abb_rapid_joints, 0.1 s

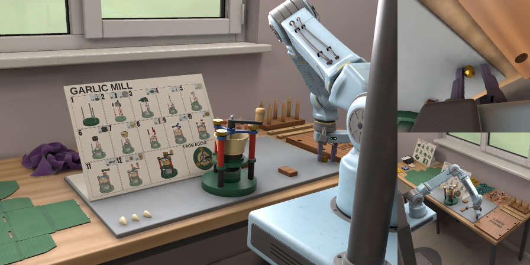R joints 11 63 -40 98 45 49 -59, 489 -319 786, 0 0 -100, -58 -81 0, 29. Torso joints 533. Base. Camera -412 693 1252, 81 -50 -29, -52 -85 1
MoveAbsJ [10.6,62.7,-40.1,98.3,44.9,49.4,-58.6], vmax, fine, tool0;
g_MoveTo 28.8;
Set_torso [532.8];
Set_base [0.0,0.0,0.0];

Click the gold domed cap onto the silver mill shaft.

g_MoveTo 11.6;
Set_base [0.0,0.1,0.0];
